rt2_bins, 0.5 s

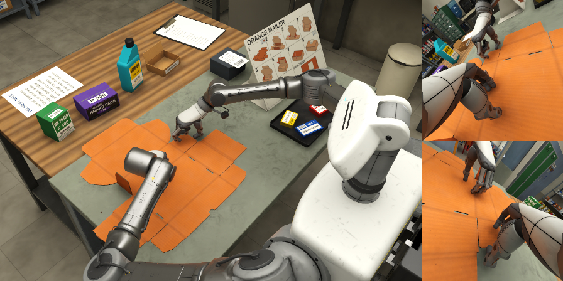R 716 -191 7, 6 12 -99, 47 87 13, 30, tips 14 18 122, 16 81 124, 6 47 80, -11 44 71. L 652 1 18, -2 -2 -100, -57 82 0, 51, tips 13 -17 134, 24 -84 136, 7 -83 135, -11 -85 131. Base. Camera -33 510 1087, 46 -51 -73, -75 -66 -1

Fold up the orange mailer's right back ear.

0 128 132 133 129 128 128 210 128 130 128 128 128 128 128 128 128 128 128 128 128 128 128 128 128 128 167 128 127 128 129 129 128 128 128 128 128 128 128 128 128 128
